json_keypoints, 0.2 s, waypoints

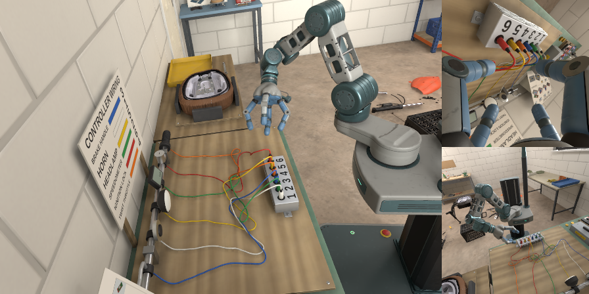R 472 -64 162, 9 81 -58, 7 58 82, 83, tips 0 -51 158, 51 0 157, 0 51 157, -51 0 157. Base. Camera 439 866 790, 17 -78 -60, -98 -12 -12
{"arm": {"points": [461.9, -161.0, 231.7, 468.8, -93.4, 120.1, 475.6, -34.0, 204.3], "thumb": [0.0, -51.3, 157.7], "index": [51.3, 0.0, 157.4], "middle": [0.0, 51.0, 157.1], "ring": [-51.4, 0.0, 157.4]}, "base": [0.0, 0.0, 0.000]}

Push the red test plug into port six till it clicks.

{"arm": {"points": [452.6, -159.2, 250.3, 466.4, -95.2, 137.0, 480.5, -34.9, 220.8], "thumb": [0.0, -51.6, 157.7], "index": [51.7, 0.0, 157.1], "middle": [0.0, 51.8, 157.2], "ring": [-51.6, 0.0, 157.3]}}
